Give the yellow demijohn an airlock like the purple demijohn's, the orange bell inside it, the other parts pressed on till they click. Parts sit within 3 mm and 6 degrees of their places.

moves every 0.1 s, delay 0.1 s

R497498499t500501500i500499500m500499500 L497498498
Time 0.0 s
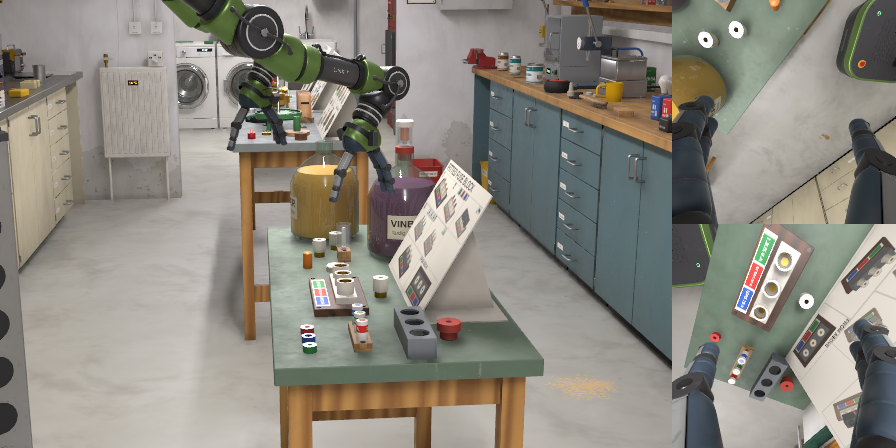C513 R512605761500600500578500562126t500425646i512574647m488574647e457519727 L448593852500600500422500438126t500575645i512426647m488426647e399493822

R500503498502498496500t500509500i500491500m500491500 L494501499
R505510497505494491500t500512500i500488500m500488500 L491506500500501500500
R511517491507490486500t500511500i500489500m500489500 L486512502500503500500
R517519483507487483500t500510499i500490499m500490499 L484517503501504501500e484538493
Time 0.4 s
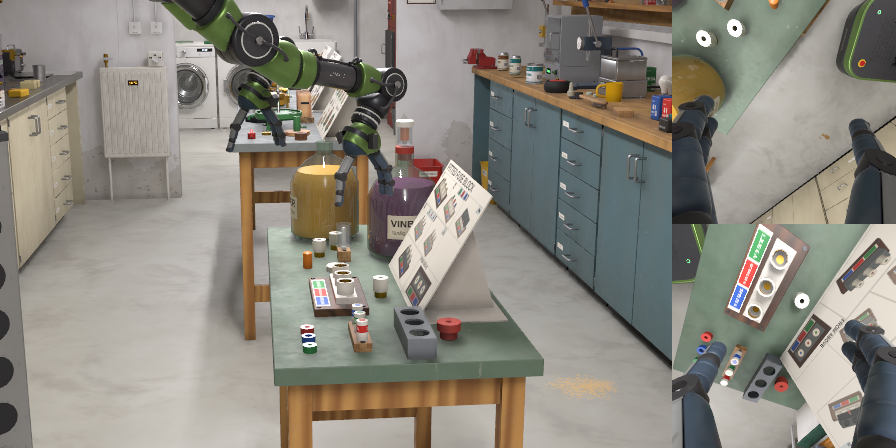C513 R514608760508600505574491567109t500436646i512562647m488562647e452526724 L447595852499600500421499438126t500575645i512426647m488426647e398496822

R520517467505486484500t500511500i500489500m500489500 L481522504502506501500e480545491
R520512452502486486500t500511500i500489500m500489500 L478528503503508500500e480545489
R517505440498487489500t500512500i500488500m500488500 L475533503504510500500e486528493
R512499434496488492500t500511500i500489500m500489500 L473536503504512500500
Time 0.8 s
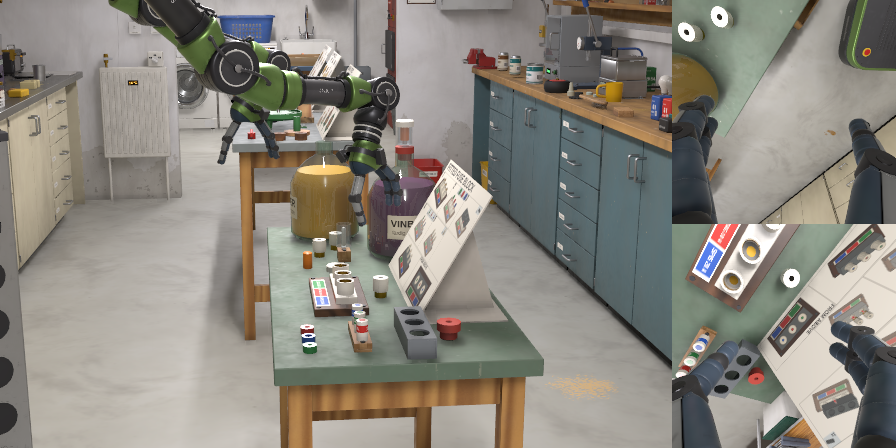C513 R521613749522597511561477576088t500447646i512552647m488552647e446535716 L442603854499600502417500444126t500575645i512426647m488426647e393507819

R507495432494490495500t500509500i500493500m500493500 L471536503503512499500
R502493432494492497500t500502500i500498500m500498500 L468534502502513498500
R499492432493493499500t500507499i500494499m500494499 L464532500501512498500
R496490432493493500500t500518497i500485498m500485498 L461530499500512498500
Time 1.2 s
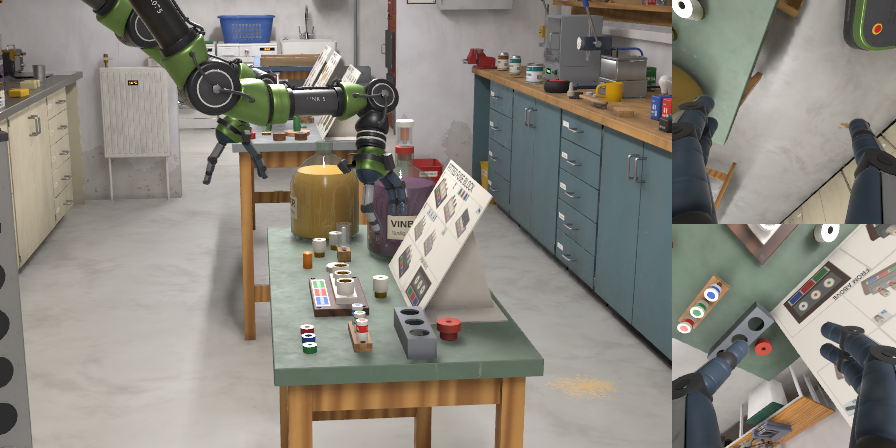C513 R524612725526596509550479584071t500456646i512544647m488544647e438543705 L432616856500600505410502457126t500575645i512426647m488426647e386519816

R494489432493493502500t500506500i500495500m500495500 L461528498498511498500
R493489432493493504500t500495501i500504501m500504501 L460527497497511499500
R492490432494493506500t500489501i500508501m500508501 L462524497497510500500
R492490433494492507500 L464522497498509501500
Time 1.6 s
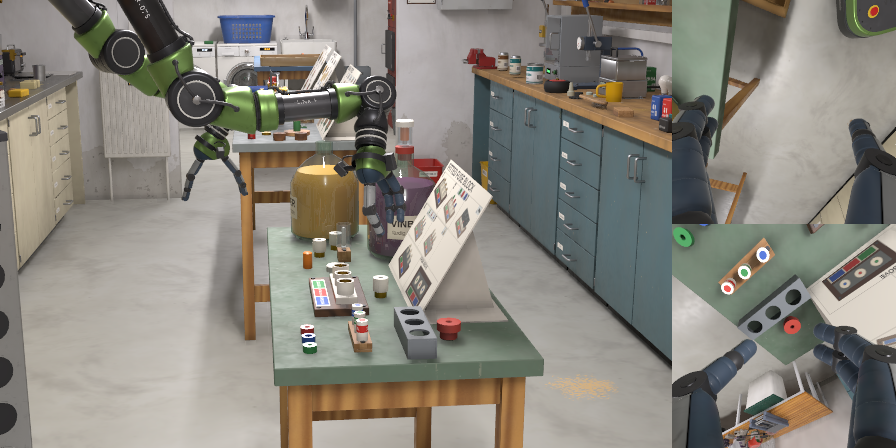C513 R523608701523597503542487590060t500461646i512539647m488539647e433547696 L419626855503600502405503470126t500575645i512426647m488426647e373534810

R491489433495491509500 L468518497499508501500
R492488433495489510500 L471515497499507502500
R492487432497488510500 L476512498500506502500
R493486432498486510500 L481509498500504501500
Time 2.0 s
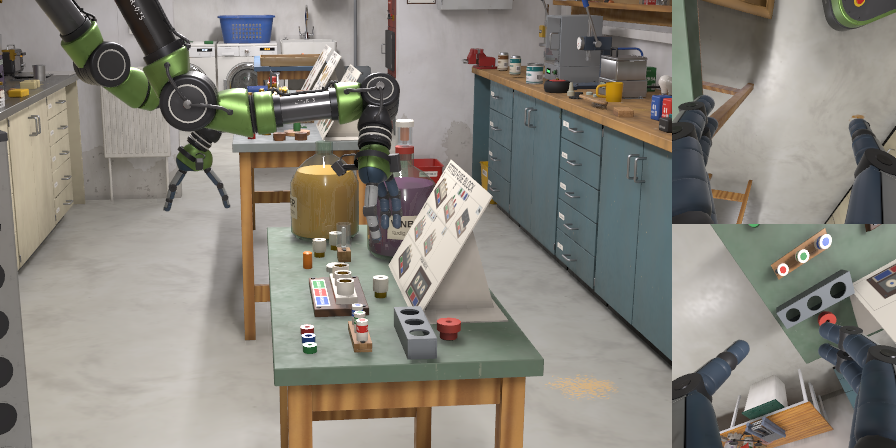C513 R520605677512599500532496595069t500457645i512542647m488542647e432548690 L408633854501600500402501479126t500575645i512426647m488426647e365540807

R492484433499484509500 L488505499500503501500
R491483434499482507500
R490483439499483504500 L498500500
R489483445499484502500
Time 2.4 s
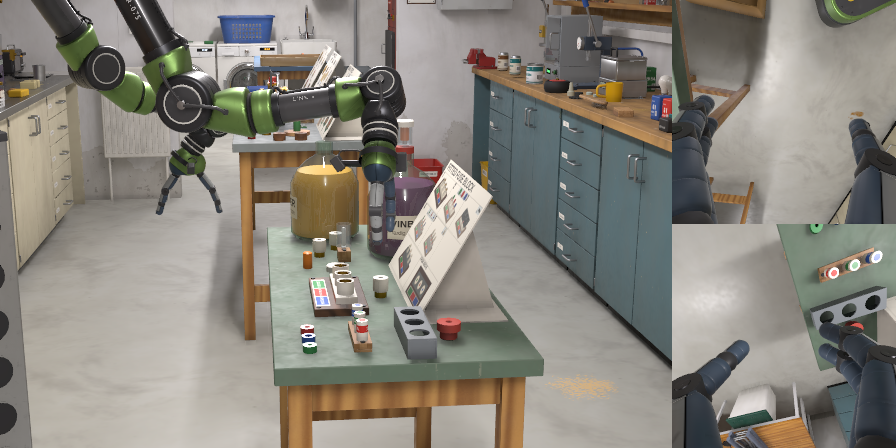C513 R517600654502600501513499599069t500457645i512542647m488542647e433548682 L405635854500600500401500483126t500575645i512426647m488426647e362542806

R489485455499487501500
R490488466499490500500
R493492479499494500500
R496496490
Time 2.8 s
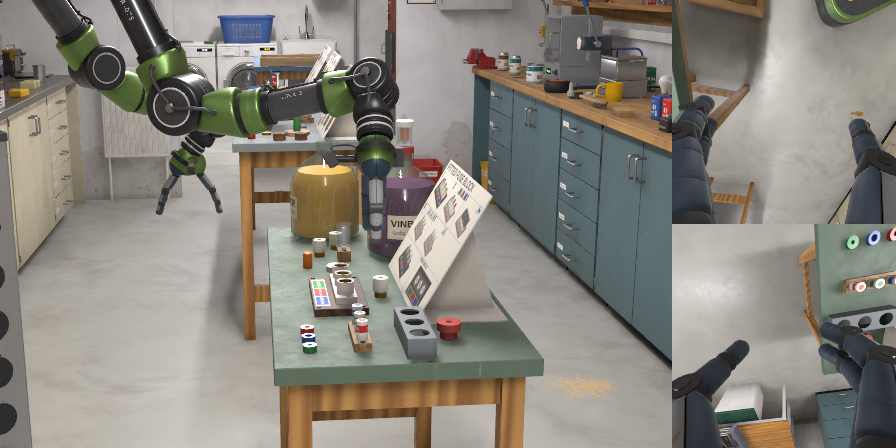C513 R514595638500600500498500600069t500457645i512542647m488542647e431548677 L405635853500600500401500483126t500575645i512426647m488426647e363542806

R498498497500499500500
hold
hold
hold
hold
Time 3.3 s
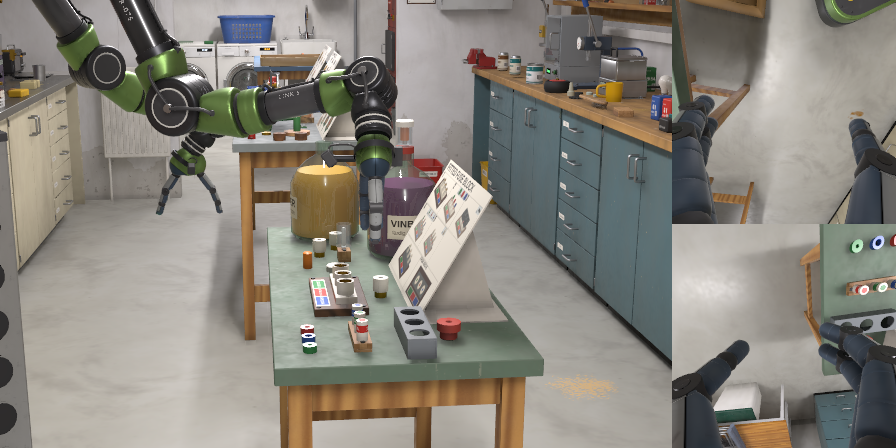C513 R514595637500600500497500600069t500457645i512542647m488542647e430549677 L405635854500600500401500483126t500575645i512426647m488426647e363542806

R498498500
R497498500 L497499500
hold
L497499500
hold
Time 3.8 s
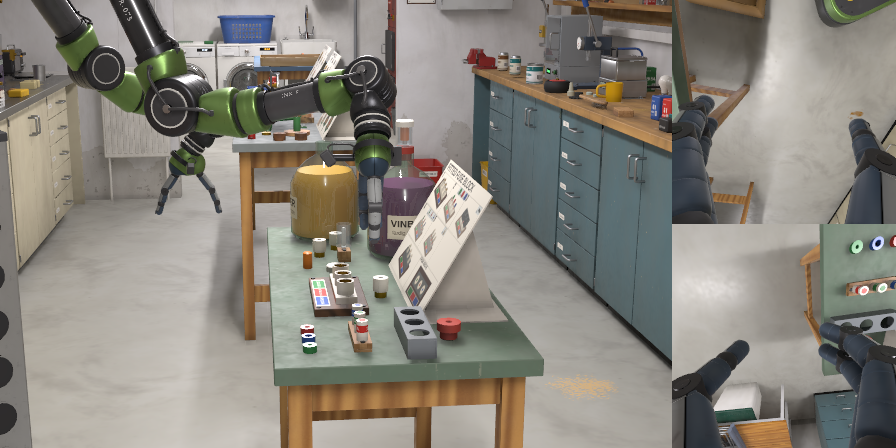C513 R514594637500600500497500600069t500457645i512542647m488542647e430549677 L404635853500600500401500483126t500575645i512426647m488426647e362542805

hold
hold
B503502501
B511507504
B521513507
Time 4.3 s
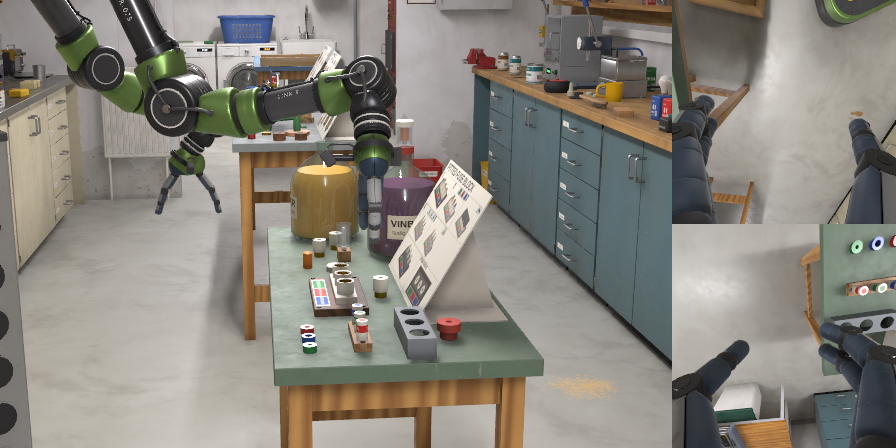C513 R514594638500600501497499600069t500457645i512542647m488542647e431549679 L404634854500600500402500483126t500575645i512426647m488426647e362542807

B532519510
B540525513
B547529515
L500502502500500500500 B550532516
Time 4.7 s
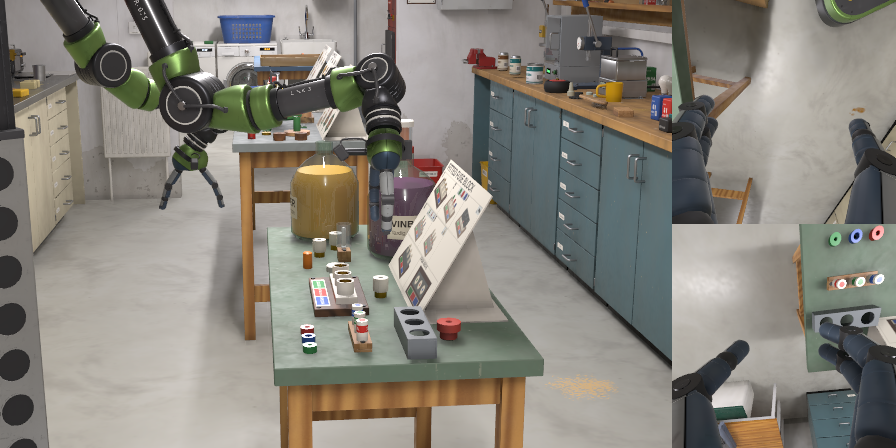C513 R520594655500600501494499600069t500457645i512542647m488542647e436549693 L405634868500600500402500480126t500575645i512426647m488426647e365542820

B552533517
B550532517
B546529516
L498498498 B540525513
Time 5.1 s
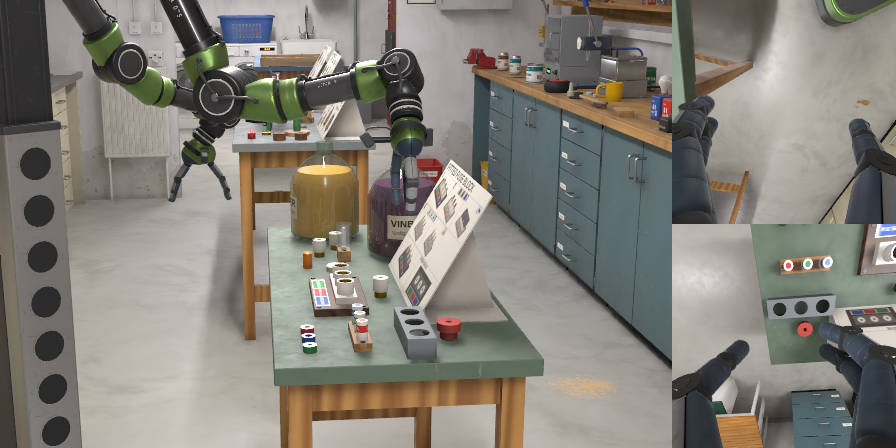C513 R532594689500600500489500599069t500457645i512542647m488542647e445549722 L406635896500600500403500475126t500575645i512426647m488426647e367543845

R498499498 B533520511
B524515508
B513508505
hold
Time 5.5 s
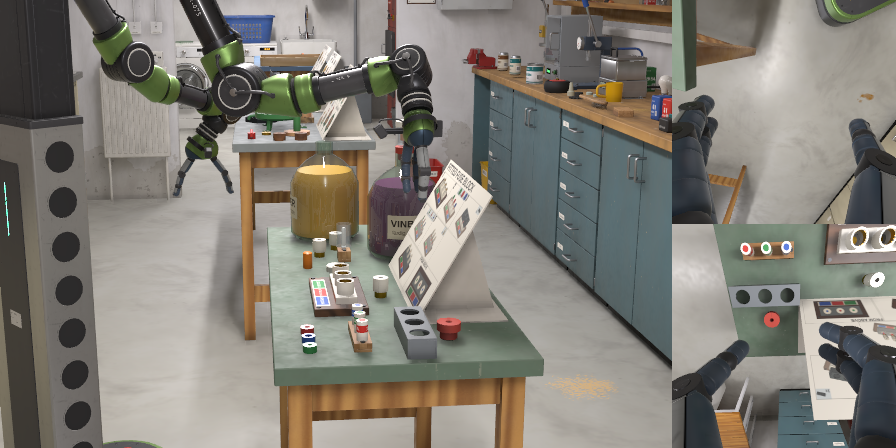C513 R538594712500600500486500599069t500457645i512542647m488542647e450549741 L405635915500600500404500472126t500575645i512426647m488426647e368543861

hold
hold
hold
hold
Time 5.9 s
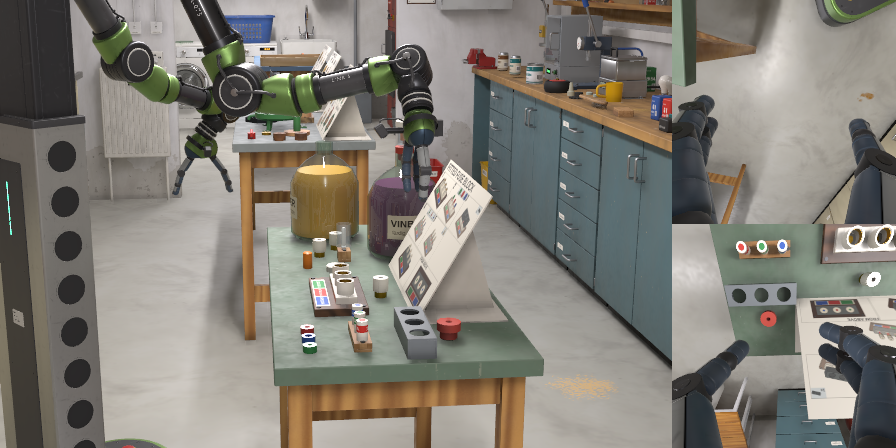C513 R538594712500600501485499599069t500457645i512542647m488542647e451549742 L405634915500600500404500472126t500575645i512426647m488426647e368543862

hold
hold
hold
hold
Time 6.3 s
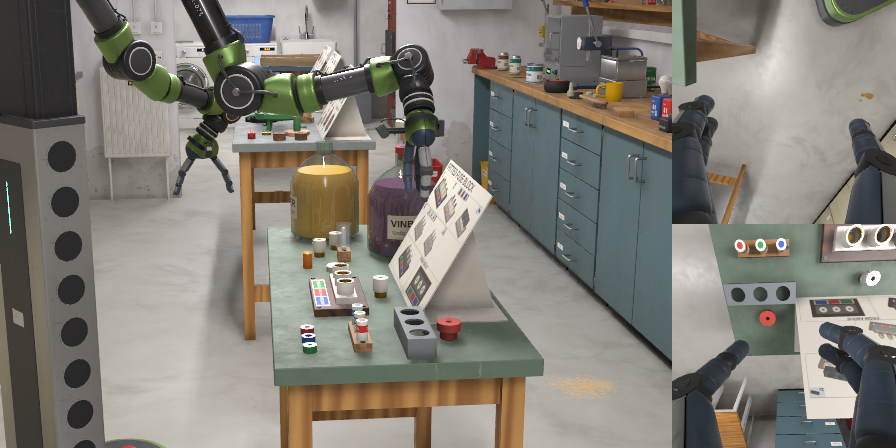C513 R539594713500600500485500599069t500457645i512542647m488542647e451549743 L405635916500600500404500472126t500575645i512426647m488426647e369543862

hold
R499503500e501503501 L499503500e502502502
R499509501e501509501 L499510501e502508502
R499517502e501517500 L499518501e502516502
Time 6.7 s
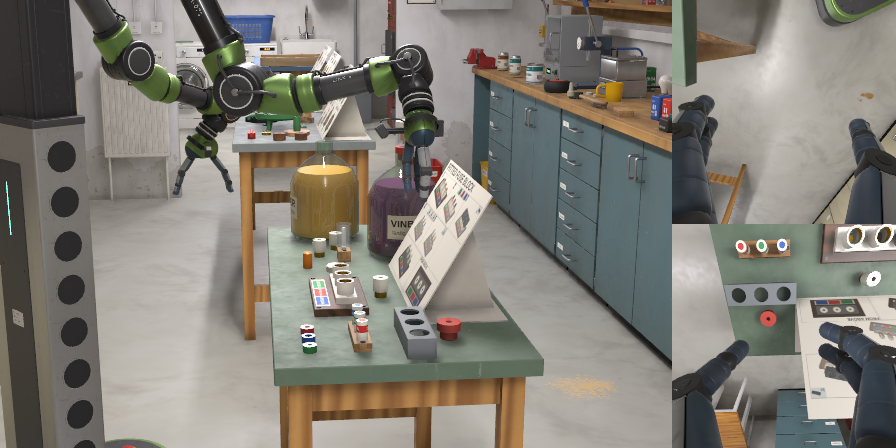C513 R538594712500600500485500599069t500457645i512542647m488542647e451549742 L405635915500600500404500472126t500575645i512426647m488426647e369543862

R499523501e501523500 L499524500e502521502
R499530500e500525500 L499530500e504522504
R498530499e500526500 L499531499e504522504
R498528499e500526500 L498528499e503523503
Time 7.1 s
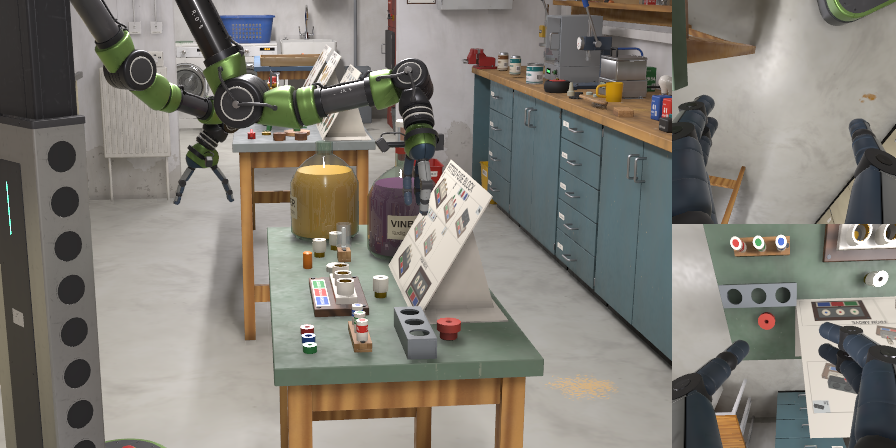C513 R539602713500600500485500599069t500457645i512542647m488542647e451556743 L405643915500600500404500472126t500575645i512426647m488426647e369549863

R498524500e501525500 L498524500e501525501
R499523500e501525500 L498523500e500525501
R499523500e501525500 L499524500e501524501
R499523500e501525500 L499525500e501524501
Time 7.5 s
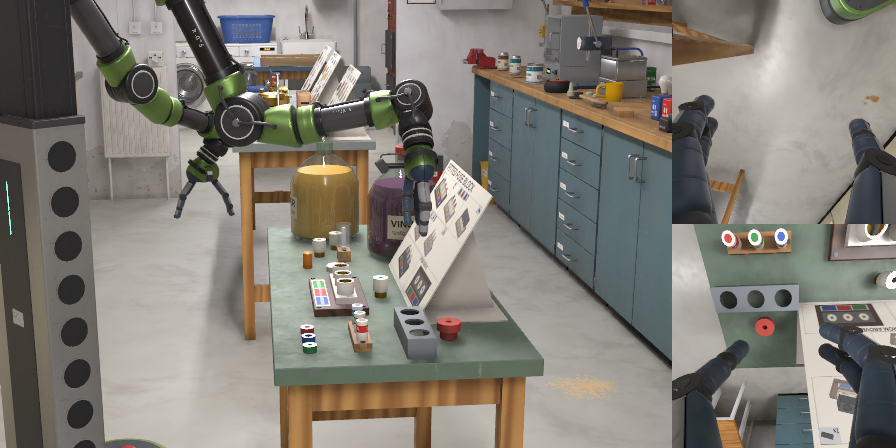C513 R538612713500600500485500599069t500457645i512542647m488542647e451565743 L405652915500600500404500472126t500575645i512426647m488426647e369558863

R499524500e501525500 L499525500e502524502
R499524500e501525500 L499525500e501524501
R499525500e501525500 L499525499e501524501
R498524500e501525500 L499524499e501525501
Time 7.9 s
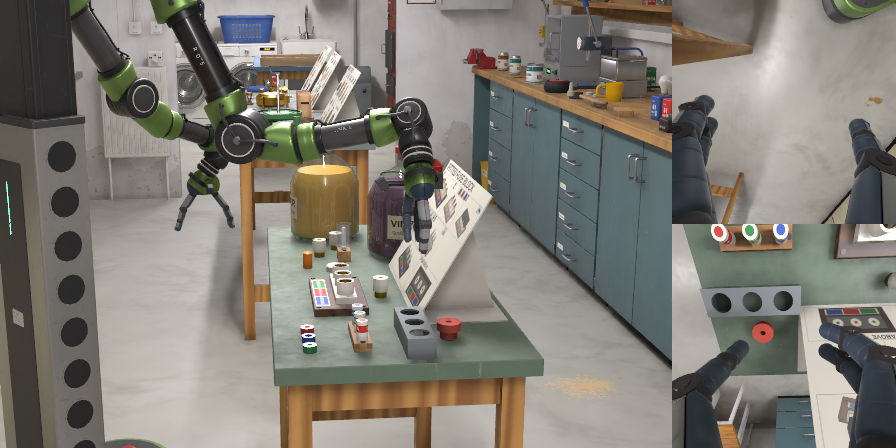C513 R539621713500600500485500599069t500457645i512542647m488542647e451574743 L405661915500600500404500472126t500575645i512426647m488426647e370567863

R498522500e501525500 L499522499e500526500
R498516500e501524500 L499517500e498526498
R499509500e501516500 L498510500e499518499
hold
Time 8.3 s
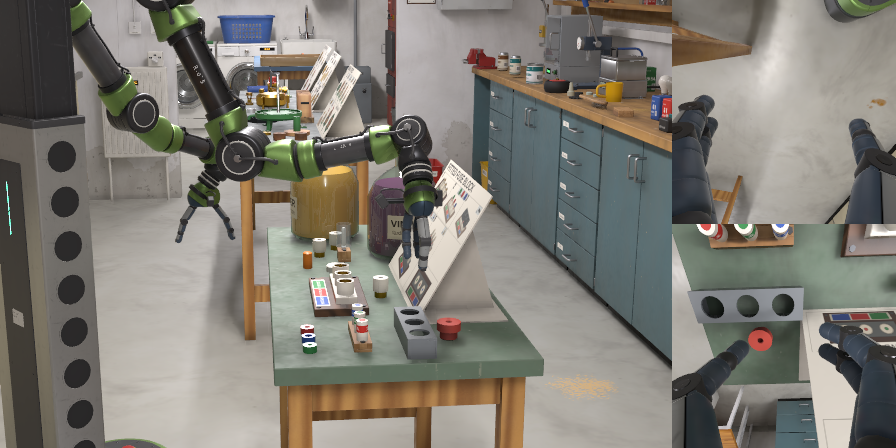C513 R538629713500600500485500599069t500457645i512542647m488542647e451583743 L405670915500600500404500472126t500575645i512426647m488426647e369576863

hold
hold
L499500500
hold
hold
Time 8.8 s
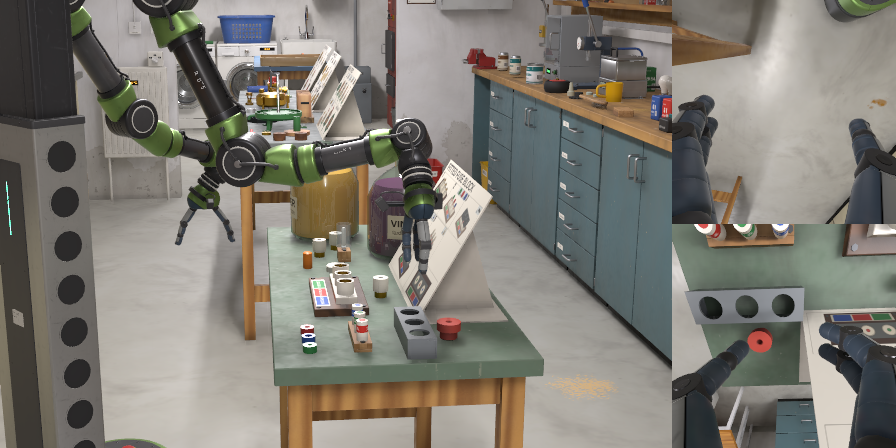C513 R539630713500600500485500599069t500457645i512542647m488542647e451584743 L405671915500600500404500472126t500575645i512426647m488426647e369578862

R501503495
R503507489
R506510479500499500500
R509511471500498500500
R515516468500497499500
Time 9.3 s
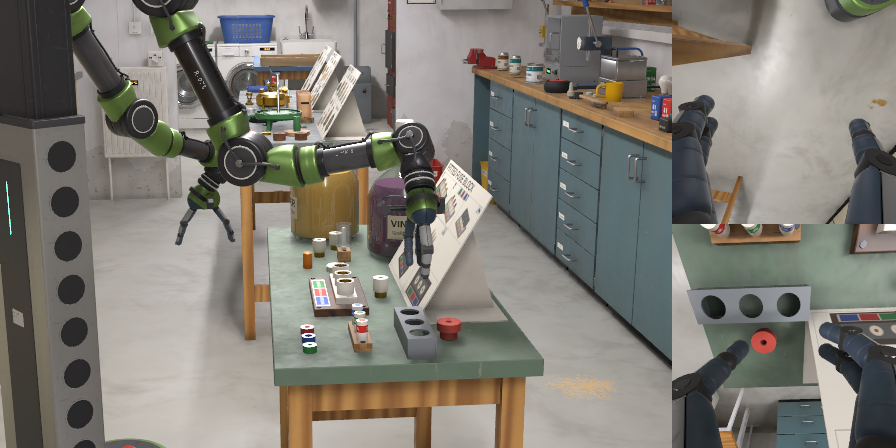C513 R540632710499600500485500599069t500457645i512542647m488542647e452584741 L405671915500600500404500472126t500575645i512426647m488426647e369578862

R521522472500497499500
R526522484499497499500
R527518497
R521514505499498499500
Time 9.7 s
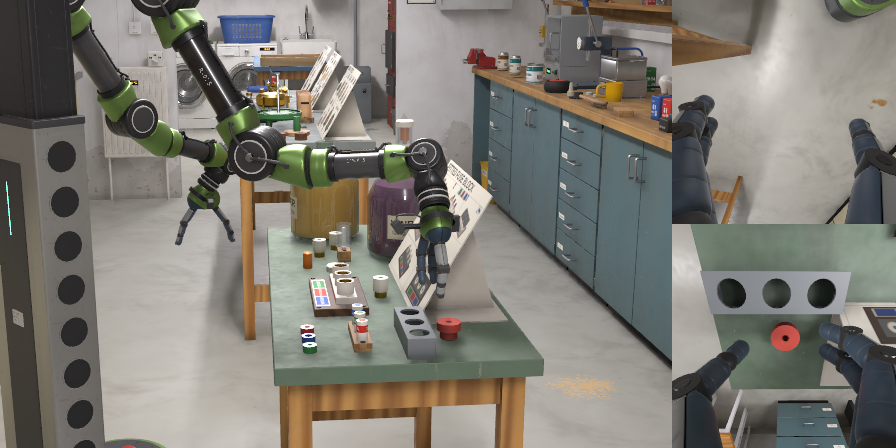C513 R547639700499600501482499598069t500457645i512542647m488542647e460580737 L405671915500600500404500472126t500575645i512426647m488426647e369578862

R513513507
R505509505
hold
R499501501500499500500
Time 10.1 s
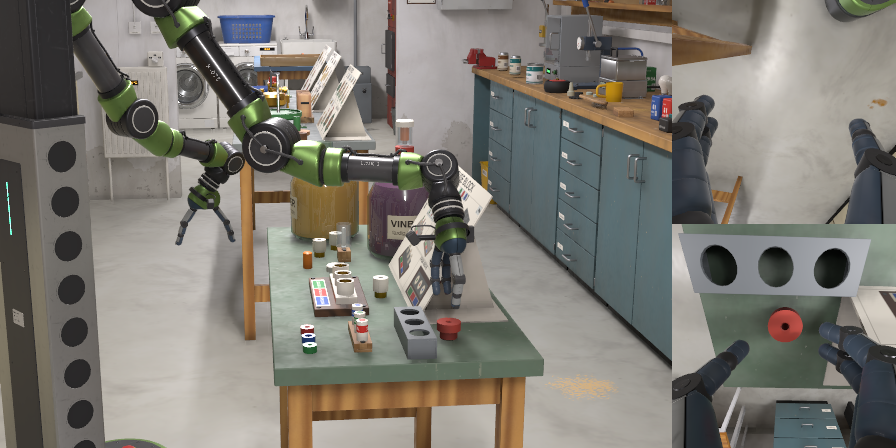C513 R553644702500600500480500598069t500457645i512542647m488542647e466576737 L405671915500600500404500472126t500575645i512426647m488426647e369578863

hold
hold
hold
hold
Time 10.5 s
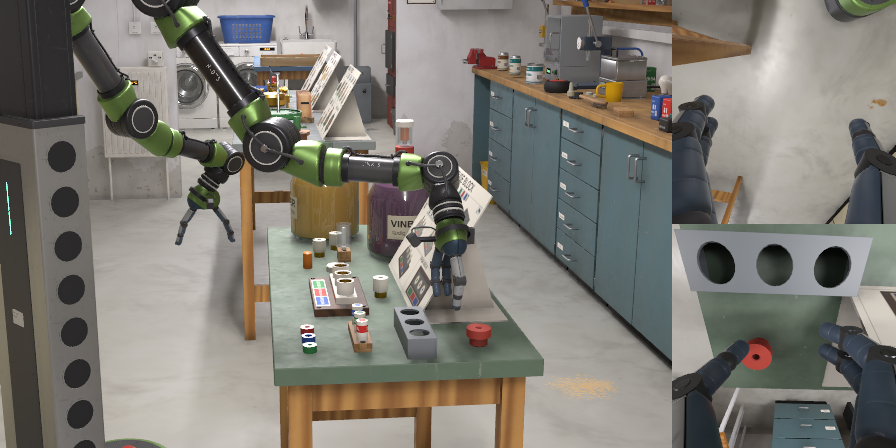C513 R553645702500600500479500598069t500457645i512542647m488542647e466576737 L405671915500600500404500472126t500575645i512426647m488426647e369578862

R505499494501497497500t500502500i500499500m500499500
R512501489502493494500t500509499i500493499m500493499
R517502484503488490500t500504500i500497500m500497500
R518504484504485488500t500512499i500490499m500490499
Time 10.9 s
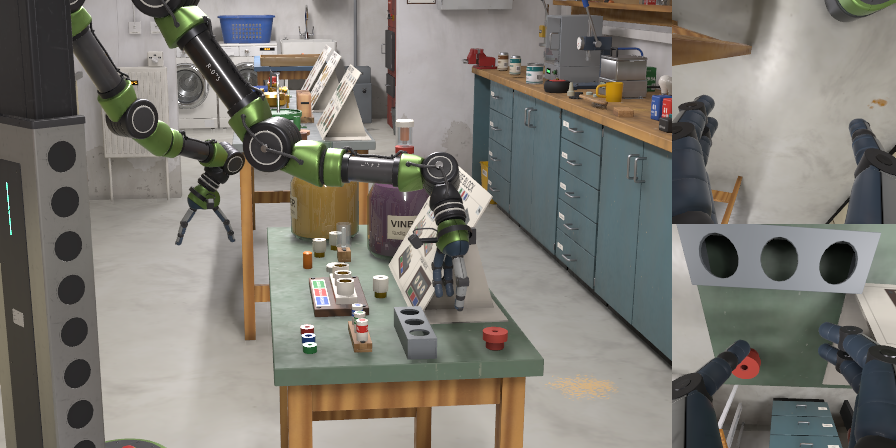C513 R555645700502600501476500597065t500459645i512541647m488541647e466575736 L405671915500600500404500472126t500575645i512426647m488426647e369578862

R521506483505484486500t500497500i500501500m500501500
R523509483505484486500
R520517485504487488500t500494501
R514525488504490491500
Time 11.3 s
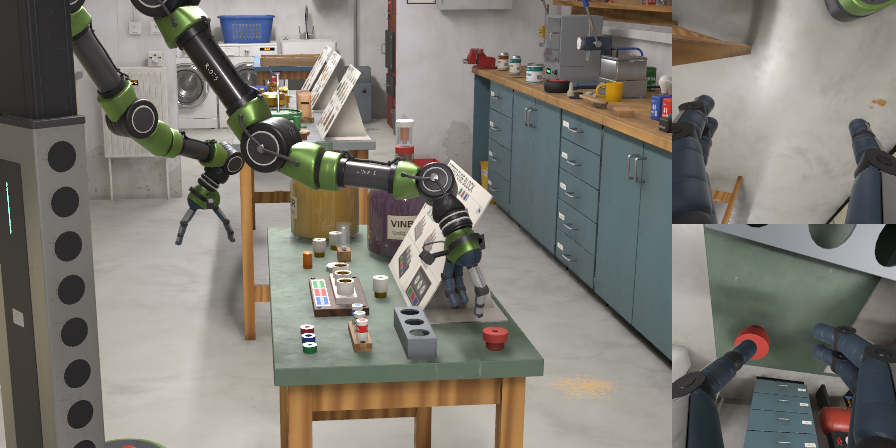C513 R563648695516598508458499591058t500462645i512537646m488537646e466575732 L405671915500600500404500472126t500575645i512426647m488426647e369578862

R506527494
R502523497501497497500
R499514500
hold
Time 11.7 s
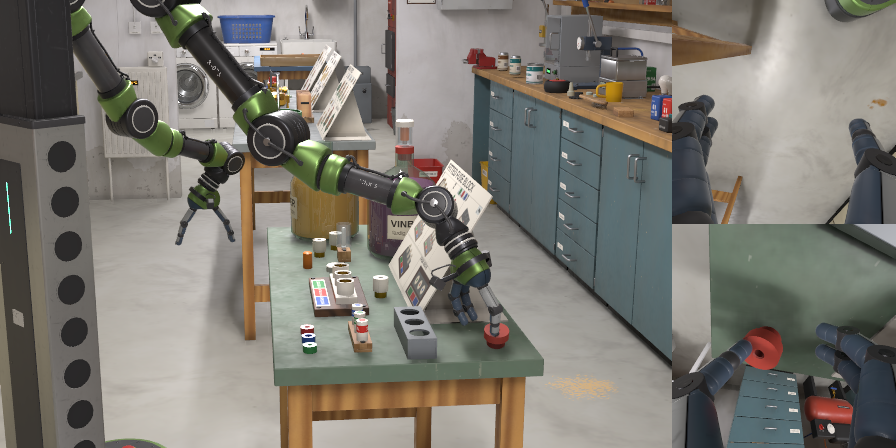C513 R567656692522597513450499587063t500459646i512539646m488539646e470571727 L405671915500600500404500472126t500575645i512426647m488426647e369578863

hold
hold
hold
hold
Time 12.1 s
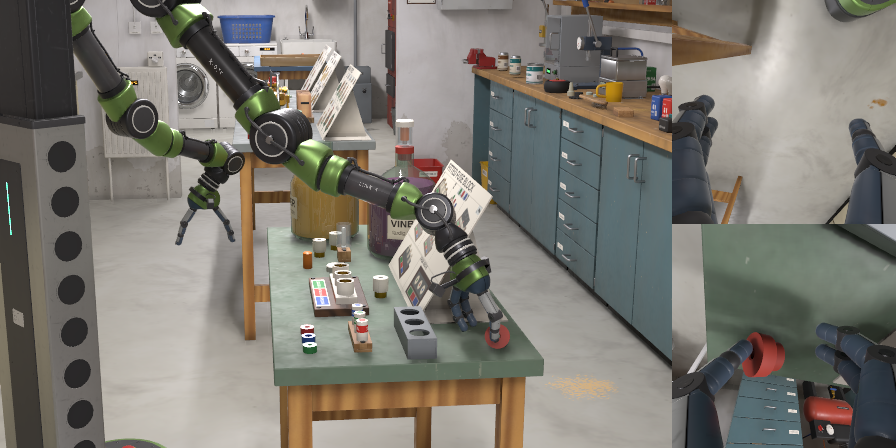C513 R567658692523597513450500586062t500460646i512539646m488539646e471570727 L405671915500600500404500472126t500575645i512426647m488426647e369578863

R499490499t500497500i500504501m500504501
R499480499
R498471498499501498500i500503500m500503500
R497469498498501495500
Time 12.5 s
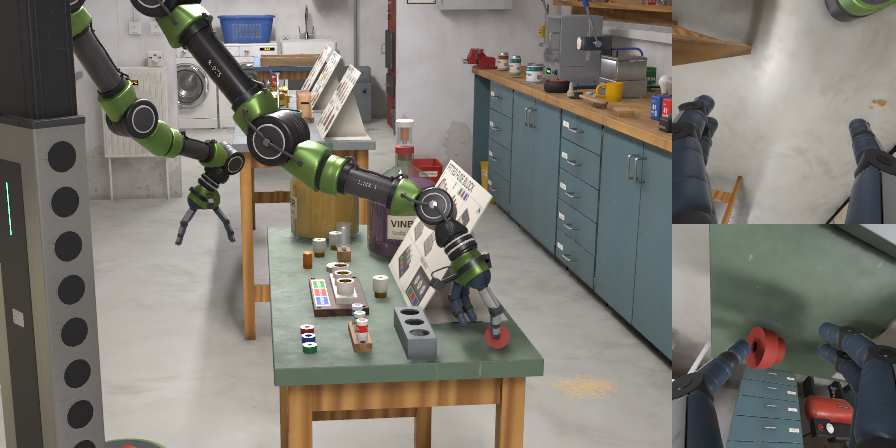C513 R567654692523597513450500587068t500457646i512542647m488542647e469571728 L405671915500600500404500472126t500575645i512426647m488426647e369578863

R497474499496501489500
R497481499493501484500
R496485499492501480500
R496486499492501479500
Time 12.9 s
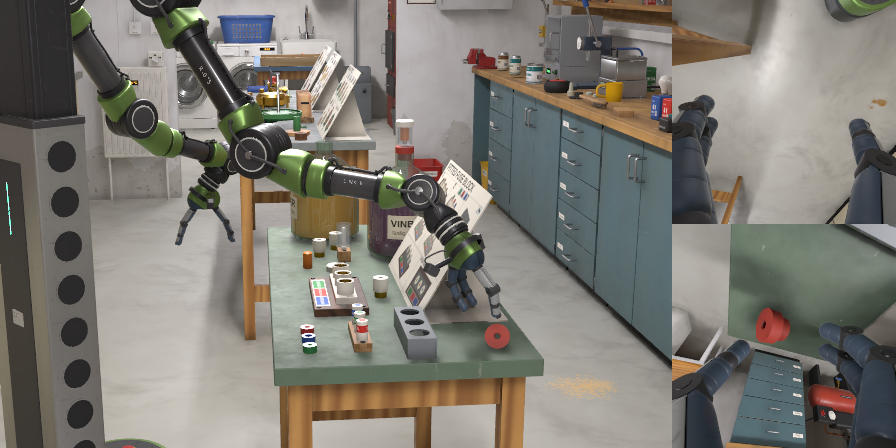C513 R567646691535593507452512587069t500457646i512542646m488542646e460578731 L405671915500600500404500472126t500575645i512426647m488426647e369578863

R495484498492500478500
R495483497492499478500
R495482495493497478500
R495481494494496478500
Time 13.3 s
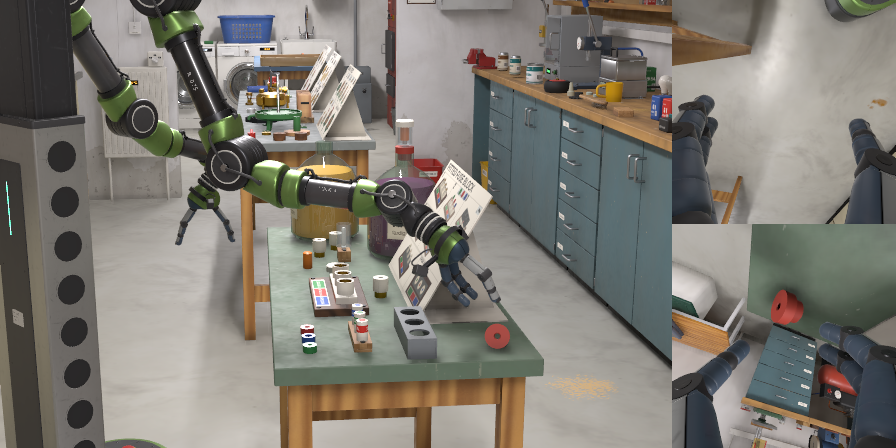C513 R566640690558581499457532585069t500457646i512542646m488542646e448585735 L405671915500600500404500472126t500575645i512426647m488426647e369578863

R494479493495494479500
R492478493496493479500
R491475491497490480500
R490474489498488481500
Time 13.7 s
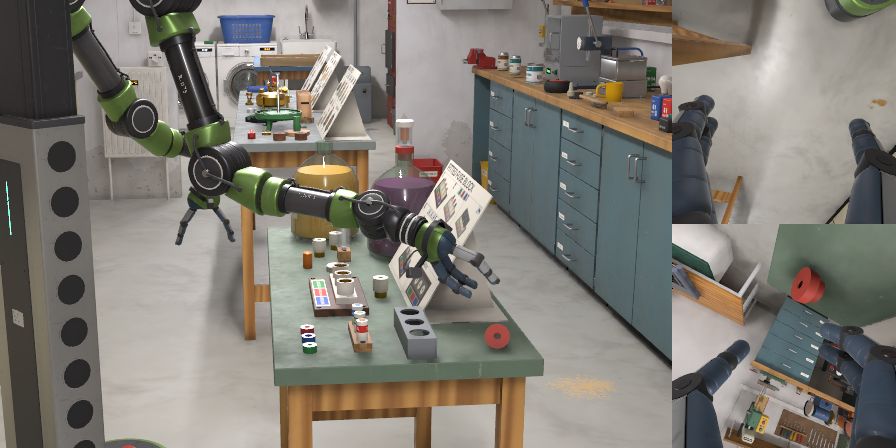C513 R565633687577564499462547580069t500457646i512542646m488542646e439588737 L405671915500600500404500472126t500575645i512426647m488426647e369578863

R489471486499485482500
R488470484501483485500
R486470483503481490500
R486471483504479494500
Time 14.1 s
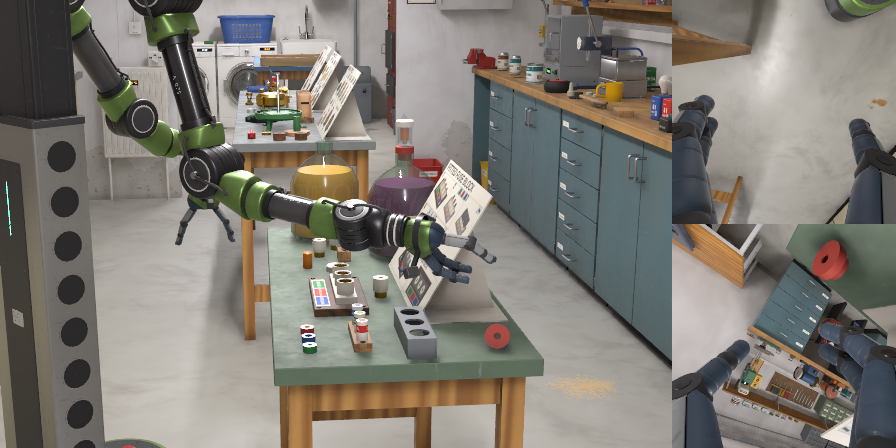C513 R562623683587548514458556572069t500457646i512542646m488542646e435589735 L405671915500600500404500472126t500575645i512426647m488426647e369578863

R485472482505479498500
R485472481505478501500
R485472480506479505500
R485473479506480509500
